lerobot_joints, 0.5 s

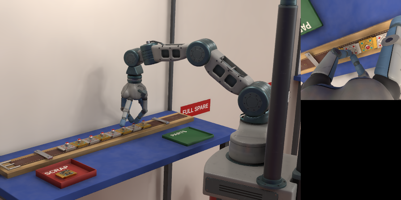R joints 78 -79 48 59 0 73 -7, 599 -155 67, 0 0 -100, 99 13 0, 0, tips 0 -9 158, 124 0 138, 0 10 157, -124 0 138. Torso joints 558. Base. Camera -378 1567 703, 45 -85 -27, -88 -47 2
{"j1.pos": 77.8, "j2.pos": -78.7, "j3.pos": 48.4, "j4.pos": 58.5, "j5.pos": -0.1, "j6.pos": 73.1, "j7.pos": -6.7, "grip.pos": 0, "thumb_x.pos": 0.0, "thumb_y.pos": -9.3, "thumb_z.pos": 157.6, "index_x.pos": 124.0, "index_y.pos": 0.0, "index_z.pos": 138.2, "middle_x.pos": 0.0, "middle_y.pos": 9.7, "middle_z.pos": 157.1, "ring_x.pos": -124.1, "ring_y.pos": 0.0, "ring_z.pos": 138.0, "t1.pos": 558.0, "forward.pos": 0.0, "left.pos": 0.0, "turn_left.pos": 0.0}

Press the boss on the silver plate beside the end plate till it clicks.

{"j1.pos": 77.9, "j2.pos": -78.9, "j3.pos": 50.0, "j4.pos": 59.4, "j5.pos": 0.1, "j6.pos": 70.7, "j7.pos": -6.8, "grip.pos": 0, "thumb_x.pos": 0.0, "thumb_y.pos": -10.1, "thumb_z.pos": 157.5, "index_x.pos": 123.8, "index_y.pos": 0.0, "index_z.pos": 138.6, "middle_x.pos": 0.0, "middle_y.pos": 8.8, "middle_z.pos": 157.8, "ring_x.pos": -123.3, "ring_y.pos": 0.0, "ring_z.pos": 138.3, "t1.pos": 557.9, "forward.pos": 0.0, "left.pos": 0.0, "turn_left.pos": 0.0}
